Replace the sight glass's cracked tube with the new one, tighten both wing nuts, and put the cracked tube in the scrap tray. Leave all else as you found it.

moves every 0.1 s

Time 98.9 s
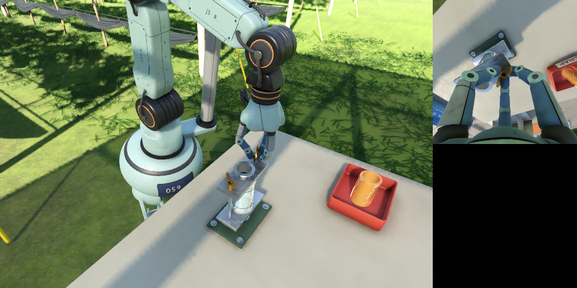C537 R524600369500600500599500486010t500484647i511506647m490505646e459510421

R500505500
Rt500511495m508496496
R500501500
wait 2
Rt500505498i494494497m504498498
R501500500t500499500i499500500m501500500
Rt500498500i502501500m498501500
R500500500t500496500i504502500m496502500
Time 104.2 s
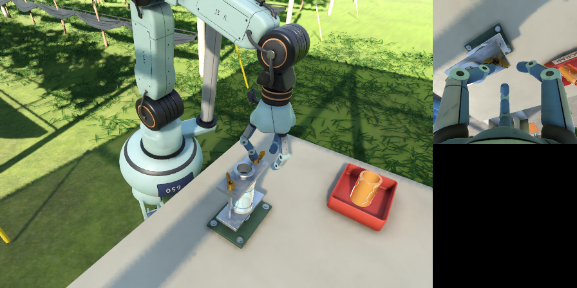C537 R528598367500600500600500491045t500472646i528516646m472516646e463511418

R498500525500487500500t500495501
R509500524500487500500
R518501515500487500500t500498500
R522501504500487500500t500501500
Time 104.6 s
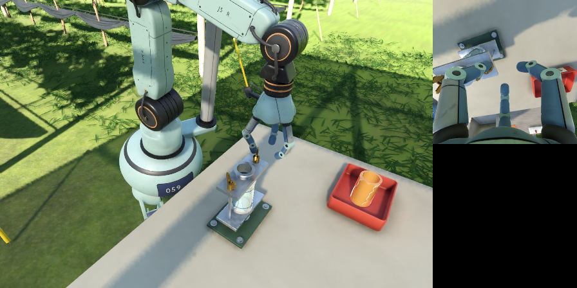C537 R532598375500600500599500511051t500464647i528516646m472516646e461511420

R517501492500488500500
R509500484500488500500t500505499
R496500482500487500500t500506499
R486500484500486499500t500505499
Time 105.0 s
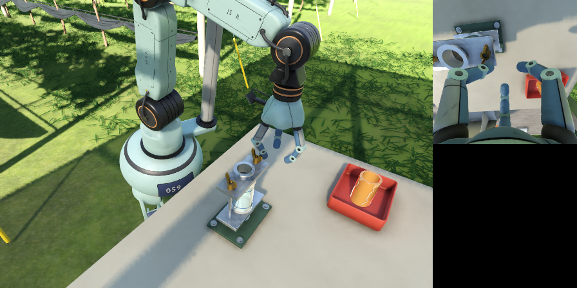C537 R534598369500600500595500530046t500471646i528516646m472516646e465512417

R479501494500486499500
R476501506500487500500t500497501
R482501517500487501500t500495501
R490500523500487500500t500494501
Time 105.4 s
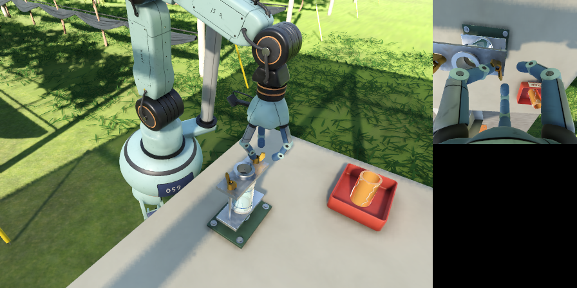C537 R526599373500600500587500549047t500469646i528516646m472516646e459510421

R501500523500488500500t500494501
R510500519500489500500
R510500511500493500500t500502500
Rt500505499
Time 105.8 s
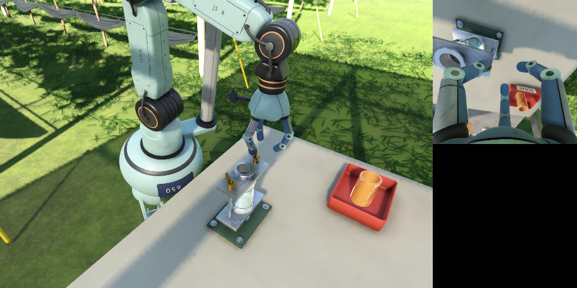C537 R529598379500600499580500560053t500461648i528516646m472516646e457510422

Rt500508499
Rt500509498
R501500501501499500500t500510498
R502500502501492500500t500511498
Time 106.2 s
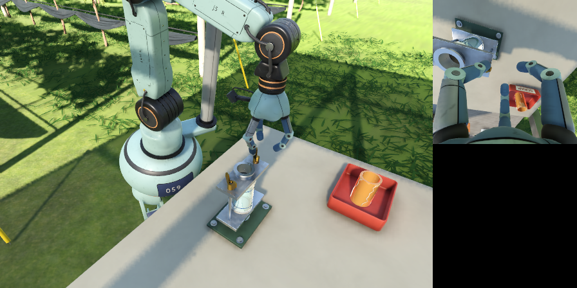C537 R529598379500600500579500562051t500464647i528516646m472516646e457510422

R502500502500485500500t500511498
R503500502500481500500
R505500502500482499500t500510497
R507500500500488499500t500511497
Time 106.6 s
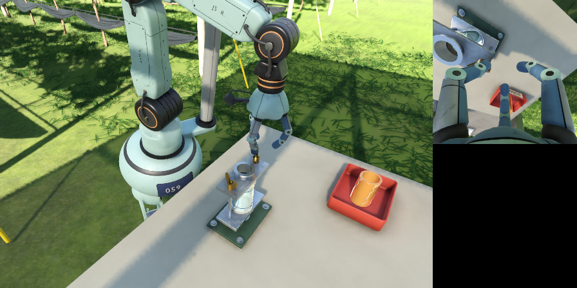C537 R528598381499600501562500579051t500463648i528516646m472516646e457510422

Rt500513497
R508500498t500514496
Rt500515496
Rt500516496
R504500499
R501500500t500517495
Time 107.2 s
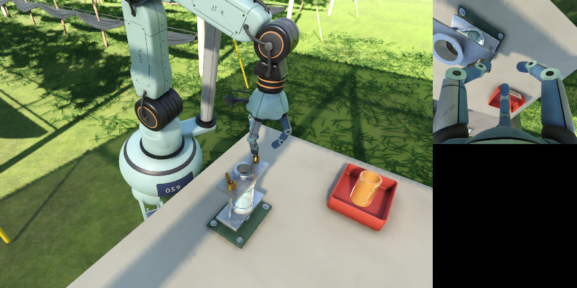C537 R528598381499600501561500579050t500465647i528516646m472516646e457510422

R498500502t500516495
R496498503t500515495
R497487501
R497478497500504500500t500501499
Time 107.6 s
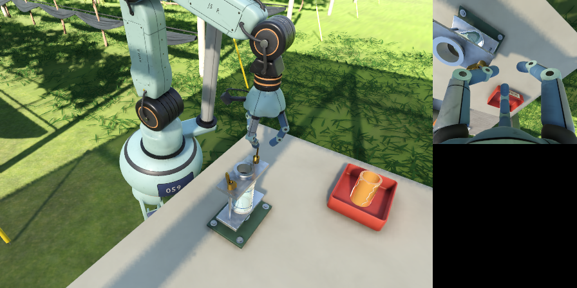C537 R526596381500600500560500580040t500481643i528516646m472516646e454510424

R495481485500522500500t500491503
R492489474500540500500t500488504
R491496467500550500500t500490503
R490499466500552501500
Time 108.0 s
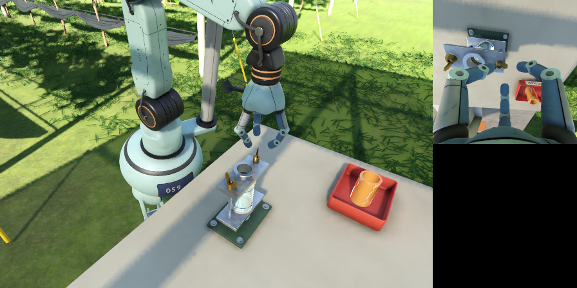C537 R523590371500600501592499539047t500470646i528516646m472516646e456510423

R490500467500551501500
R490500466499552500500
R490500466499552500500
R491500467499551500500
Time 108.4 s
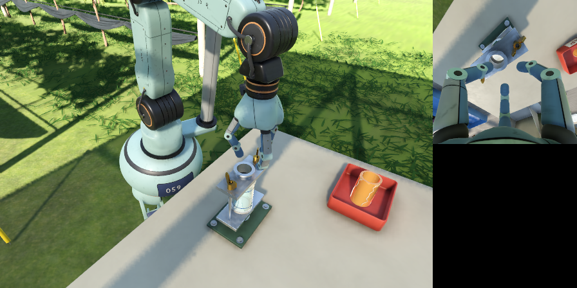C537 R519590356500600500592500462048t500469646i528516646m472516646e461511419

R491500467500551500500
R491501467500551500500
R491508470499546501500
R493514477499536501500
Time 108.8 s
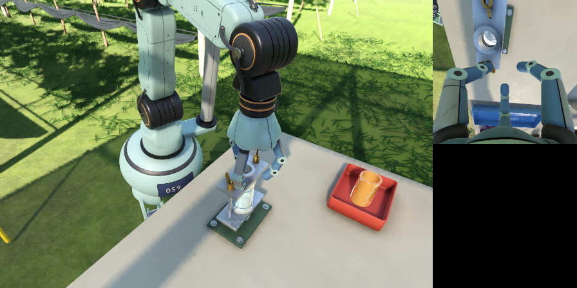C537 R515592342500600501542500409048t500469646i528516646m472516646e466513412

R496518487500521500500
R499517495499507500500
R497511496499501500500
R494504493
